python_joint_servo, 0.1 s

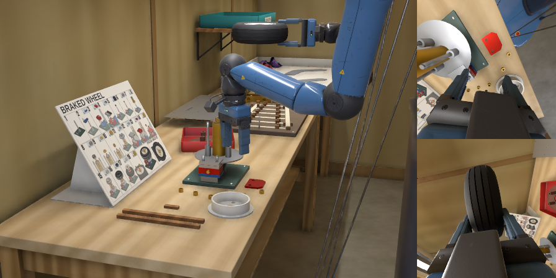R joints 84 -8 124 89 -87 26, 334 -492 401, 100 5 0, 0 0 -100, 68. L joints -25 3 103 3 -107 -112, 409 54 128, -3 -3 -100, -68 73 0, 78. Torso joints 817. Camera 179 1456 556, 21 -94 -28, -98 -21 -1
right.servo_j([1.464, -0.137, 2.160, 1.545, -1.522, 0.450])
right.gripper.move(0.068)
left.servo_j([-0.431, 0.046, 1.801, 0.044, -1.859, -1.953])
left.gripper.move(0.078)
torso.move(0.817)

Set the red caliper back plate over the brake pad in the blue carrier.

right.servo_j([1.464, -0.142, 2.153, 1.569, -1.510, 0.436])
right.gripper.move(0.058)
left.servo_j([-0.554, -0.005, 1.817, 0.020, -1.825, -2.227])
